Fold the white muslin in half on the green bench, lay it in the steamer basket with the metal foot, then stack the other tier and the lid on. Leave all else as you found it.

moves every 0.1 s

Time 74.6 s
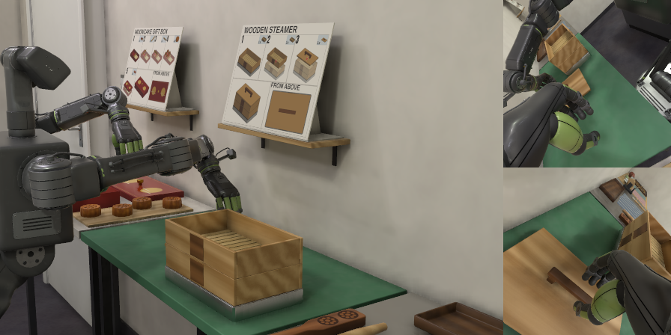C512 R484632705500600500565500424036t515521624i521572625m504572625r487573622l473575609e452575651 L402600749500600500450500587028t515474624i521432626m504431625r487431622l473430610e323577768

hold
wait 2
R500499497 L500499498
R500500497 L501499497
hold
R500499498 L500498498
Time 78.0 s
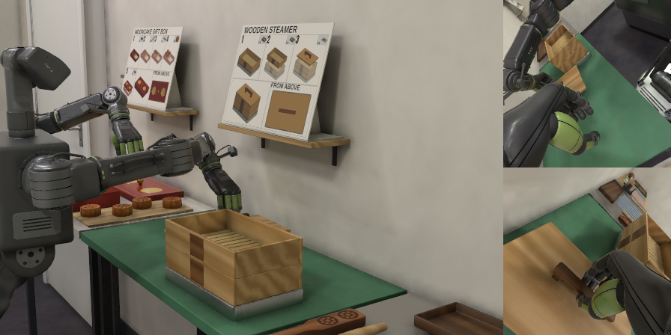C512 R485629705500600500565500424013t516533624i520563625m504560625r487557621l473558609e452576650 L402600748500600500450501587028t515474624i521432626m504431625r487431622l473430610e324578768

hold
hold
R496497496500499500500
R491495492500498500500
R486489488500497500500
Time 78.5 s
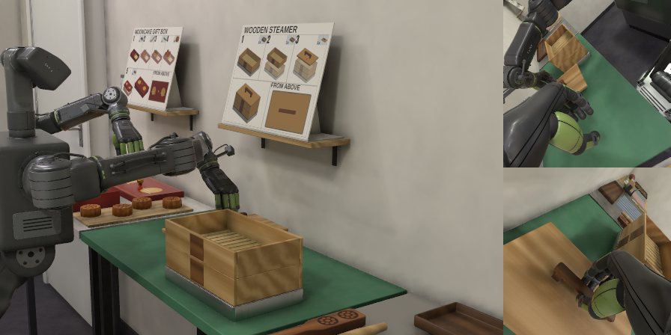C512 R483628703500600500567499426013t516533624i520563625m504560625r487557621l473558609e454575648 L402600749500600500450501587028t515474624i521432626m504431625r487431622l473430610e324578768

R482482486499497500500
R480474485499497501500e506478488
R480467485e502467488
R481463485e497461491
R482461486t499516494m501494498e493460491
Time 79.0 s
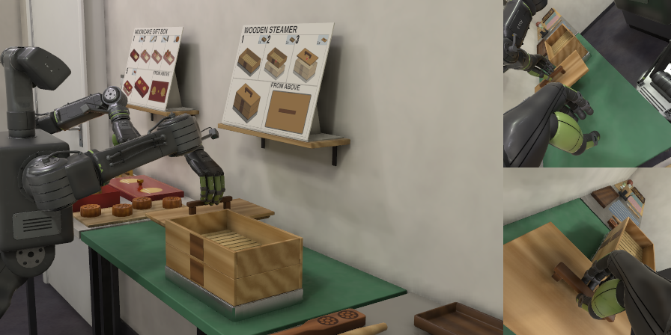C512 R472613696500600499569499428013t516533624i520563625m504560625r487557621l473558609e457561640 L402600748500600500450501587028t515474624i521432626m504431625r487431622l473430610e324578768

R483460487500500500500e491463491
R484462487500499500500e490465490
R488468484500496500500e490465486
R493475481500493500500e491466482
R500484478499489501500e496472476
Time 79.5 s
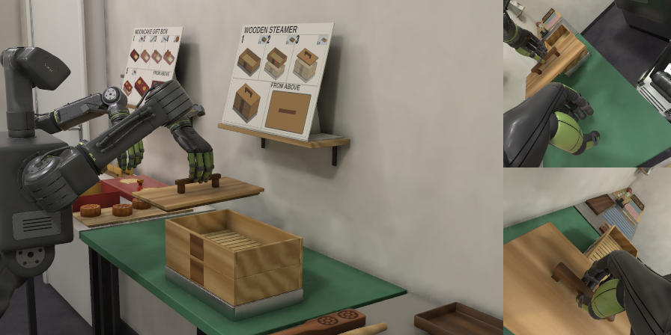C512 R466596688501600499575499434013t516533624i520563625m504560626r487557621l473558609e453541631 L402600748500600500450501587028t515474624i521432626m504431625r487431622l473430610e324578768

R506491476499485501500e500478471
R509496474500483500500e502482467
R510498473500483500500e505488464
R509498474500482500500
R509498474500482500500
